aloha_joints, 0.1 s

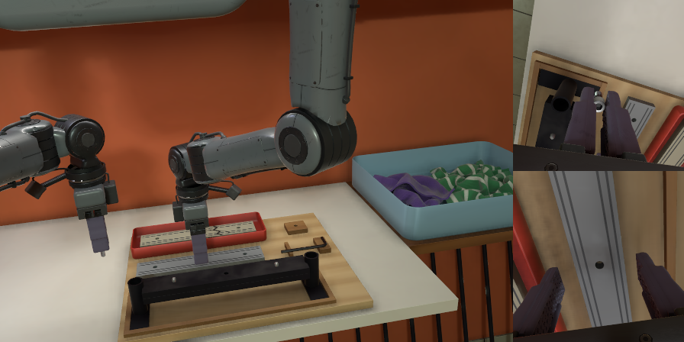R joints -4 2 -32 81 3 -77 -61, 336 -59 61, 0 0 -100, -100 0 0, 74. L joints -25 7 -17 115 -39 -90 -24, 235 125 161, -1 -1 -100, 99 14 -1, 12. Torso joints 758. Base. Camera -605 -45 590, 92 -15 -36, -18 -98 -6
[-0.430, 0.128, -0.290, 2.014, -0.689, -1.572, -0.426, 0.13, -0.066, 0.027, -0.560, 1.416, 0.060, -1.349, -1.067, 0.78, 0.758, 0.000, 0.000, 0.000]

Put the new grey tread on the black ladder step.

[-0.430, 0.128, -0.290, 2.014, -0.689, -1.572, -0.426, 0.00, -0.063, 0.021, -0.558, 1.381, 0.056, -1.321, -1.065, 0.78, 0.758, 0.000, 0.000, 0.000]
